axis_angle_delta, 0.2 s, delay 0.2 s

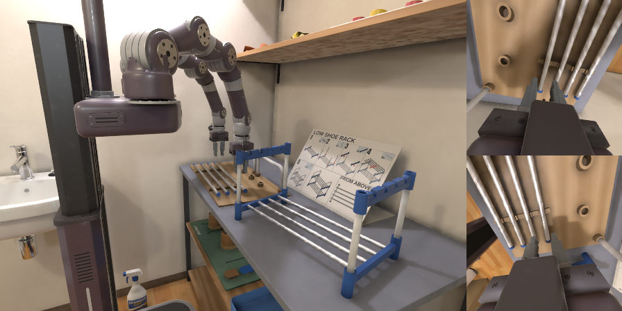R 439 92 105, 0 0 -100, 100 -7 0, 28. L 460 420 97, -1 -1 -100, -100 0 1, 28. Base. Camera -12 -841 446, 39 88 -26, 92 -40 2

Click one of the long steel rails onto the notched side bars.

right position: -0.1 1.0 -3.3; rotation: 0.04 0.01 1.00 1.5
left position: 0.2 1.1 -2.3; rotation: 0.35 -0.31 -0.88 3.0
base: 0.0 0.0 0.0
